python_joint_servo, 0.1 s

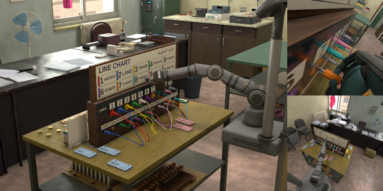R joints -15 58 20 47 120 -84 -45, 638 116 155, 36 -1 -93, -1 -100 0, 2, tips 14 29 89, 15 49 91, 5 38 52. Torso joints 553. Base. Camera -644 1977 942, 57 -76 -32, -80 -60 -1
arm.servo_j([-0.266, 1.019, 0.355, 0.817, 2.100, -1.464, -0.778])
arm.gripper.move(0.002)
arm.move_thumb(0.014, 0.029, 0.089)
arm.move_index(0.015, 0.049, 0.091)
arm.move_middle(0.005, 0.038, 0.052)
torso.move(0.553)
base.move(0.000, 0.000, 0.000)

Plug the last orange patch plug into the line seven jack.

arm.servo_j([-0.281, 1.078, 0.349, 0.713, 2.088, -1.476, -0.813])
arm.gripper.move(0.000)
arm.move_thumb(0.018, 0.052, 0.074)
arm.move_index(0.021, 0.025, 0.070)
